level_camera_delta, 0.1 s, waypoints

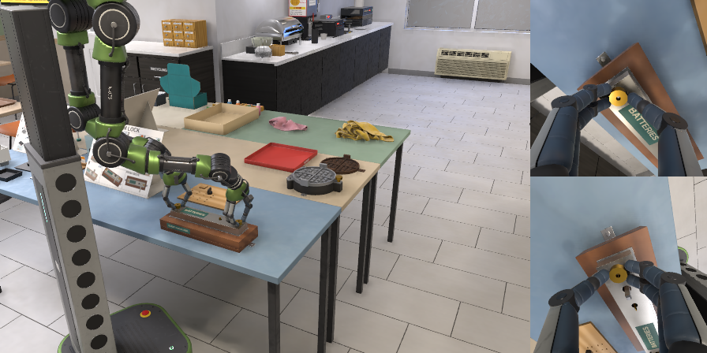R -110 811 1468, -1 100 -1, -73 -1 -68, 22, tips 0 -21 145, 12 17 146, -12 18 146. L -352 813 1607, 0 100 0, 95 0 32, 21, tips 0 21 145, 12 -18 146, -12 -18 146. Base. Camera 902, -1 40 92, 100 2 0

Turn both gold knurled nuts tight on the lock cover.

R500500501500436499508t500496500i500505500m500505500 L500500501500436500509t500505500i500495500m500495500 B500500500
